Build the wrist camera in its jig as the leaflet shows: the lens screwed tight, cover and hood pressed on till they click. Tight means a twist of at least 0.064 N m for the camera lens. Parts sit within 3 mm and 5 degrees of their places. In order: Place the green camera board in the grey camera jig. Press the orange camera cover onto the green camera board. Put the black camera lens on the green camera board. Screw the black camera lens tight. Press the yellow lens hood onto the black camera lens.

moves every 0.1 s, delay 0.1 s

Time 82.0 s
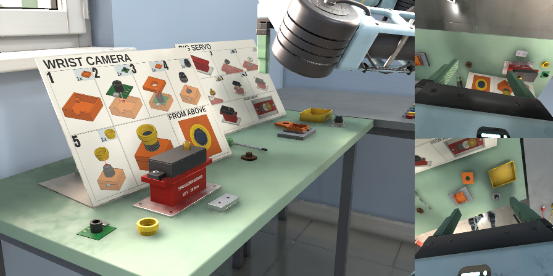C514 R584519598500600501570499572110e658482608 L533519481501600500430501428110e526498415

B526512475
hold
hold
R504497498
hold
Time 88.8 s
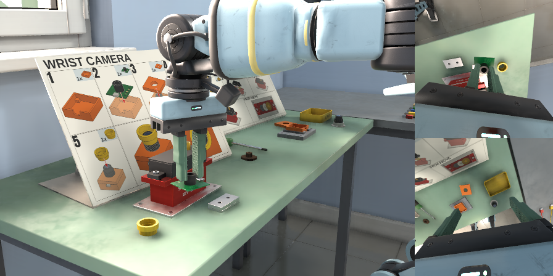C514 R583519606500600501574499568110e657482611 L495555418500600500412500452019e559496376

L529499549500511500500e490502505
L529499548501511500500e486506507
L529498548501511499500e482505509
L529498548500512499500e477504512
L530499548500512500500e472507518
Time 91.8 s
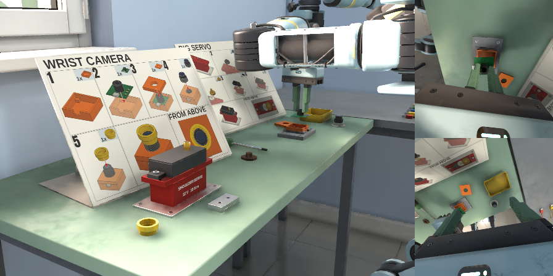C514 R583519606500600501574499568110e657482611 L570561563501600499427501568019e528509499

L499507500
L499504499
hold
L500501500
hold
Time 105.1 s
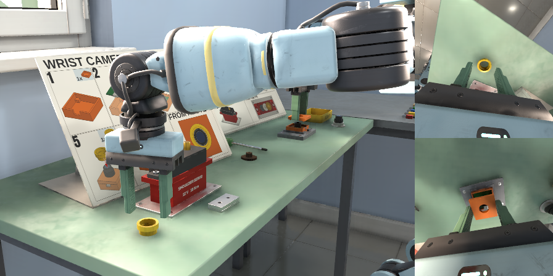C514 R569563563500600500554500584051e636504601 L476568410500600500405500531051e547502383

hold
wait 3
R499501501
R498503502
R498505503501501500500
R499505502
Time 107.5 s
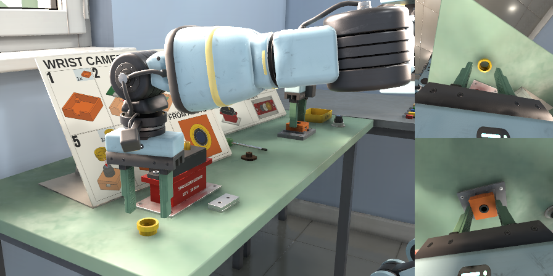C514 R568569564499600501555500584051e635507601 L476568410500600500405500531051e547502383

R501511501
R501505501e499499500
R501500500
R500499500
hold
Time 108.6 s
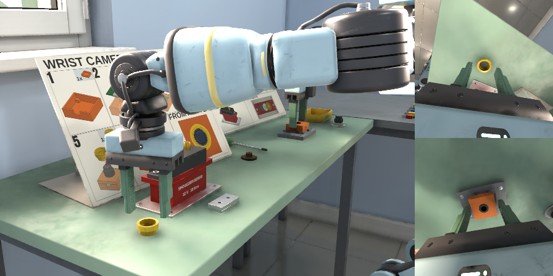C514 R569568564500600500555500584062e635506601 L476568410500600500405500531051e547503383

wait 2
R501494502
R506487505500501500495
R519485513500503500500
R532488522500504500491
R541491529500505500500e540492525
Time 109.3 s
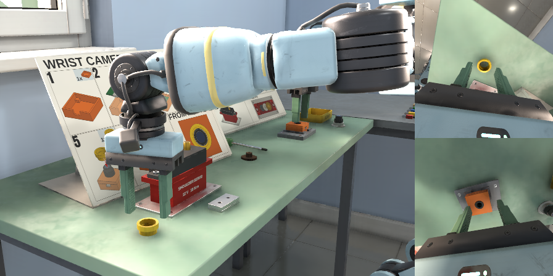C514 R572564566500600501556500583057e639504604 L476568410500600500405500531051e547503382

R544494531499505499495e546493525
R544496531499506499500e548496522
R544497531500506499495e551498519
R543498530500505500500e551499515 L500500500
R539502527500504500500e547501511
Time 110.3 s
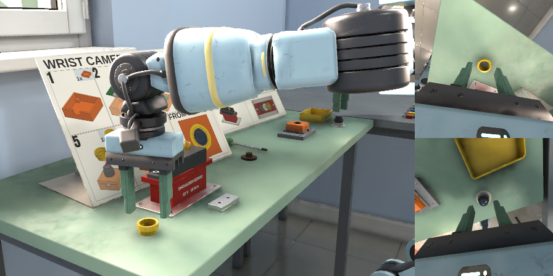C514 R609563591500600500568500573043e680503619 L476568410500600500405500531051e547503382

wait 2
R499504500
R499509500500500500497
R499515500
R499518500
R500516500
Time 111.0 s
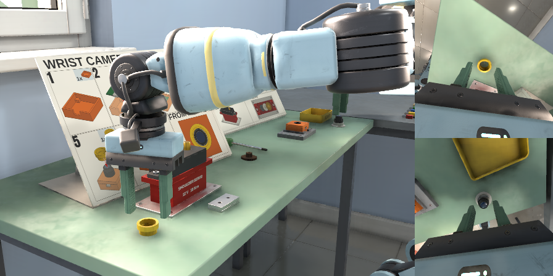C514 R608567591500600500568500573040e679505619 L476568410500600500405500531051e547503382

R500511500
hold
hold
R500500500
R500500500500500500476
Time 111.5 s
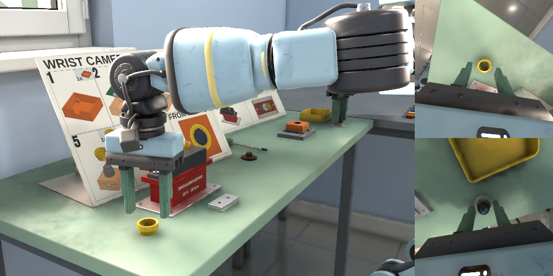C514 R608572591500600500568500573040e679507619 L476568410500600500405500531051e547503382

hold
hold
hold
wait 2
R500493500500499500500
R498484499500494500500
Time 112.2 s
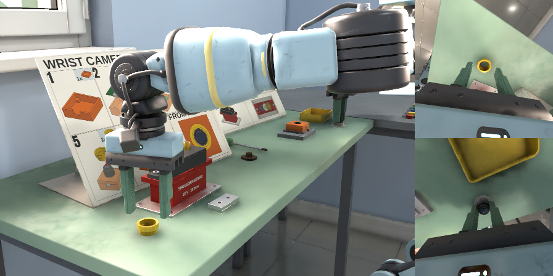C514 R608572591500600500568500573025e679507619 L476568410500600500405500531051e547503382

R491475495500479500500e491485499
R483472489500465500500e481483497
R475476482500459500500e470488494
R469485478500457500500e463491491
R466491476500456500500
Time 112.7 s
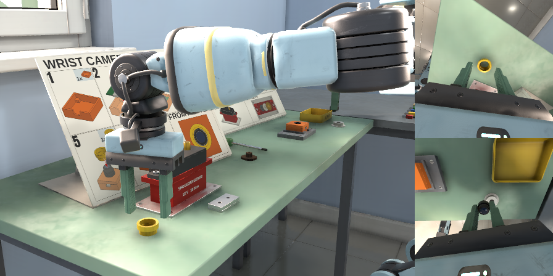C514 R601560586500600500529500596025e671501618 L476568410500600500405500531051e547503382

R466495476500457501500
R466496476500457501500
R465496476500457501500
R465498475501456501500e463498480
R466500476501457501500e464498478
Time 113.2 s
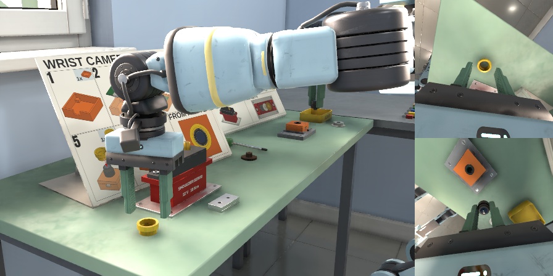C514 R581557572500600499443501582025e646500608 L476568410500600500405500531051e547502382

R471505480500461501500e470503480
R477510484500468501500e478506484
R487511492500481501500
R496510497
R500507500
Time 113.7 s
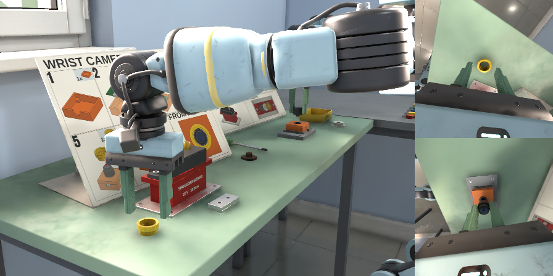C514 R569560564500600500409500541025e636502601 L476568410500600500405500531051e547503382

R501504500500500500500
hold
hold
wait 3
R500502499
R500505499
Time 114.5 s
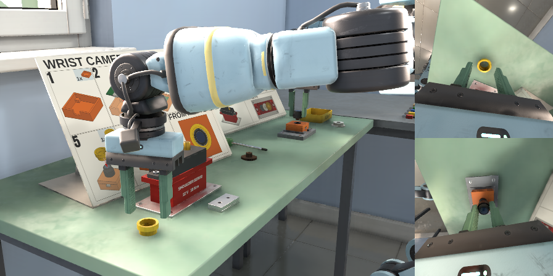C514 R569562564500600500408500540025e636503601 L476568410500600500405500531051e547503382

R501506499
R500504500
R500503500
R500503500
hold
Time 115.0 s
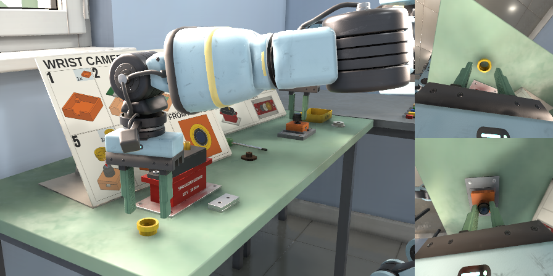C514 R569564564500600500408500540025e636504601 L476568410500600500405500531051e547503383

hold
R501501500
R501501499
hold
hold
R500501500
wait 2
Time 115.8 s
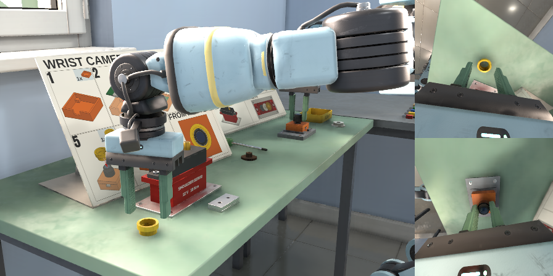C514 R569565564500600500408500540025e636505601 L476568410500600500405500531051e547503382

hold
R500500500500523500507
R500500500500546500500e500499500
R501500500500555500500
R501500500500555500500
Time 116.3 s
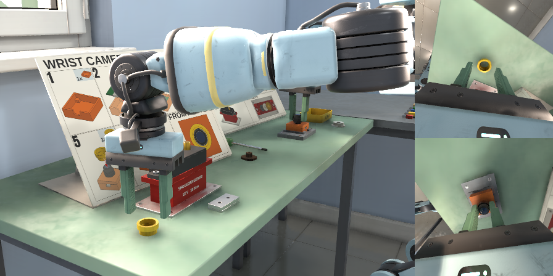C514 R569565564500600500427500568025e636505601 L476568410500600500405500531051e547503382

R500501499499555499500e500500500
R500501499499556499500
R500500499500556500500
R500500499500555500500e500500500
R500500499499555500500
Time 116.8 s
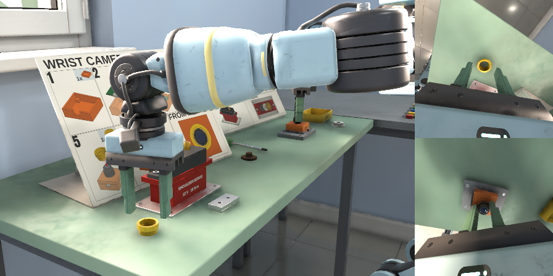C514 R569565563500600500532500595025e636505601 L476568410500600500405500531051e547503383

R500500499499556500500e500499500
R500500500499556500500
R500500499499555499500
R499501500499555499500e499500499
R499501500500556499500
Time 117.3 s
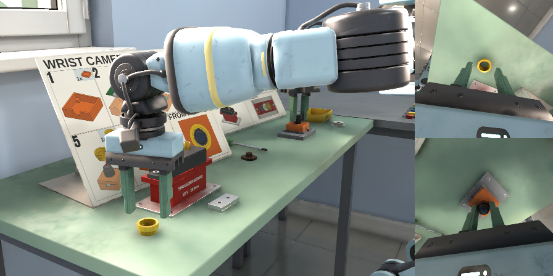C514 R569565563500600500595500530025e636506601 L476568410500600500405500531051e547503382

R499500500500556500500
R500500500500552500510e501500501
R500500500500533500500
R500500500500509500500
R500500500500479500500
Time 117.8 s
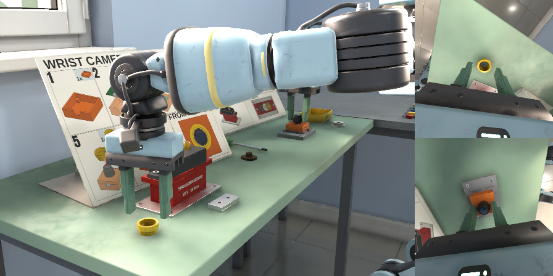C514 R569565563500600500582500443035e635505601 L476568410500600500405500531051e547503383

R500500501500456500500
R500500501500446501500e501498501
R500500500500444501500
R500500500500444500500
R500500500501445500500e499499499
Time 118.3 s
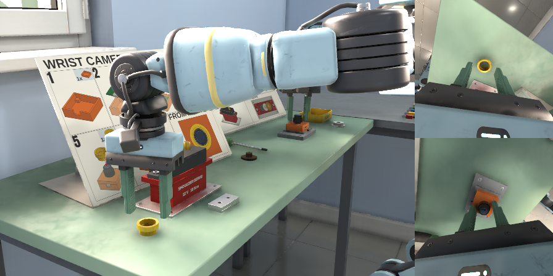C514 R569565563500600500597500524035e635506601 L476568410500600500405500531051e547503382

R500500500501445500500
R501500500500444500500
R501501500500444500500e501499501
R500500501500444501500
R499500500500444501500
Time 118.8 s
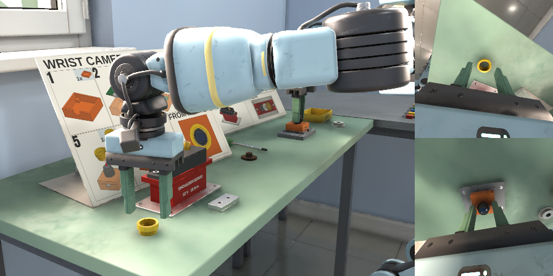C514 R569565563500600500528500596035e636505601 L476568410500600500405500531051e547503383

R500500500501445500500e499498499
R500500500501445500500
R500500500500444500500
R500500500500444500500e500499500
R500500500501445501500
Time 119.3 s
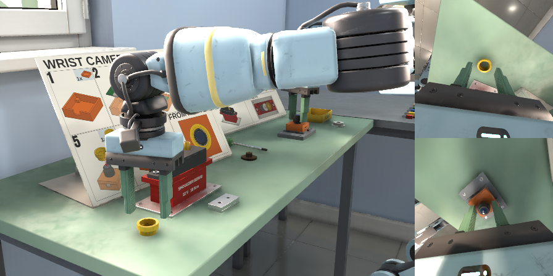C514 R569565563500600500439500579035e635506601 L476568410500600500405500531051e547503382

R500500500501444501500
R500500500500444500500e500499500
R500500500500445500500
R500500500501445500500
R500500500501444501500e500498500
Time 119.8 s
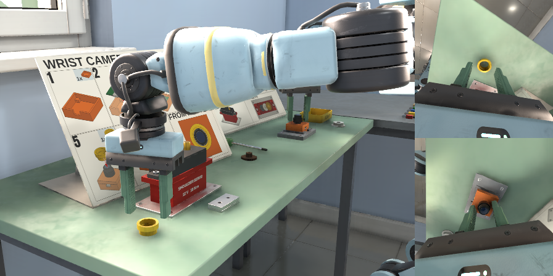C514 R569565563500600500403500477035e635505601 L476568410500600500405500531051e547503382

R500500500500444501500
R500500500500445500500
R500500500500444500500e500499500
R500500500500444500500
R500500500501448501497
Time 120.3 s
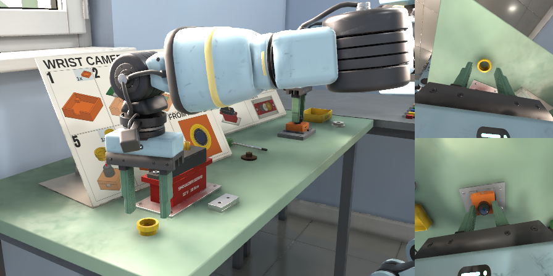C514 R569565563500600500472500404035e635505601 L476568410500600500405500531051e547503382

R500500500500468501500
R500500500500488500497
hold
R500500500500500500497
hold
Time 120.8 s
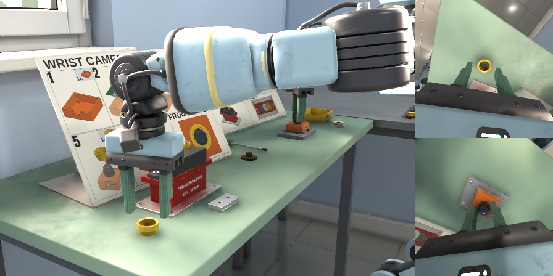C514 R569565563500600500512500401029e635505601 L476568410500600500405500531051e547503382

R500500500500500500497
R500500500
R500500500500504500497e500496500
R500500500500524500500e500496500
R500500500500544500500
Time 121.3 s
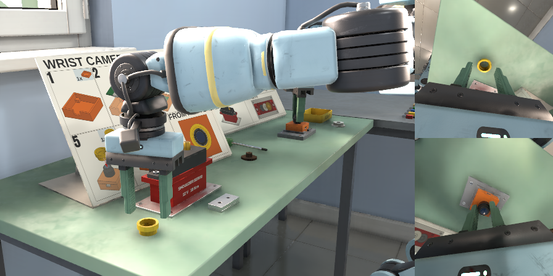C514 R569565563500600500497500400026e636504601 L476568410500600500405500531051e547503382

R500500500500553500500
R500500500499556499500e500500500
R500500500499556499500
R500500500500556500500
R500501500500556500500e500499500
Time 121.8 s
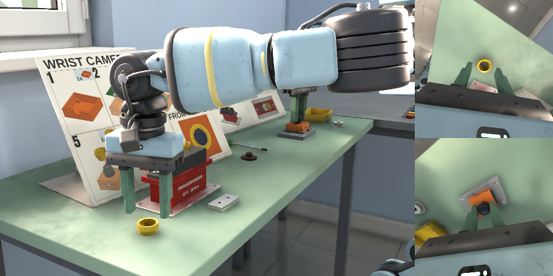C514 R569565563500600500418500442026e635505601 L476568410500600500405500531051e547503382

R500501500500556499500
R500500500499555499500
R500500500499555500500e501500501
R501501500500556500500
R501501500500556499500
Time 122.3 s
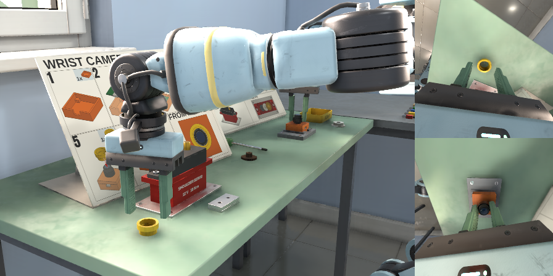C514 R569565563499600500409499542026e636505601 L476568410500600500405500531051e547503382

R500501500499555499500e499500499
R500501500499555500500
R500501500500556500500
R500501500499556499500e500500500
R500501500499556499500
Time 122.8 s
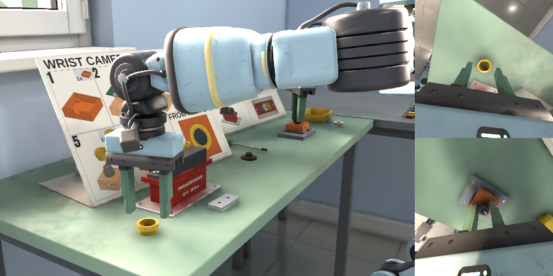C514 R569565563500600500501500600026e635505601 L476568410500600500405500531051e547503382

R500501500499556500500
R500501500500555500500e500500500
R500501500500555500500
R500501500499556500500
R500501500499556500500e501500501
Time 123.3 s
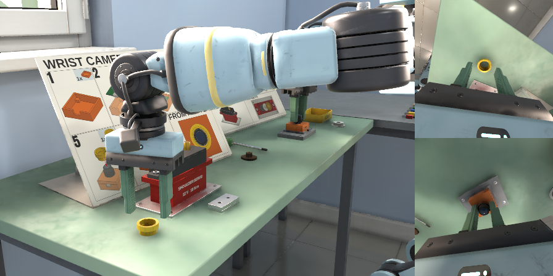C514 R569565563500600500587500549026e635506601 L476568410500600500405500531051e547502382

R500501500499556500500
R500501500500556500500
R500501500500555500500e500500500
R500501500499551500510
R500501500499533500500
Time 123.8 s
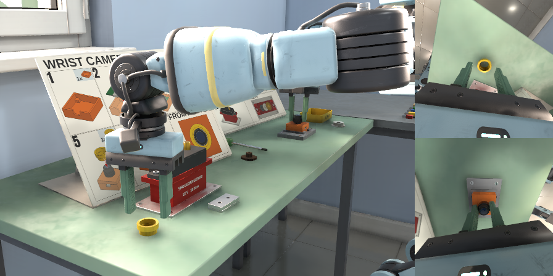C514 R569565563500600500587500451026e635506601 L476568410500600500405500531051e547503382

R500501500500509500500
R500499500500479501500
R500499499500456501500e500497500
R500500500501446500500
R499500500501444500500
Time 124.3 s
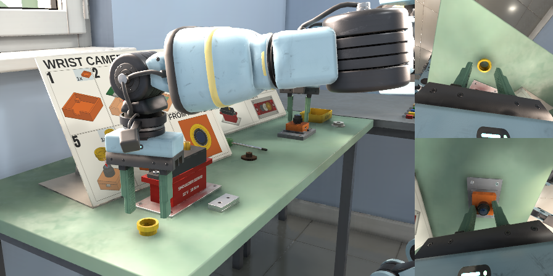C514 R569565563500600500600500492036e635505601 L476568410500600500405500531051e547502382

R500500500500444500500e500499500
R500500500500444500500
R500500500500445501500
R500500500500445500500e500499500
R500500501501444500500
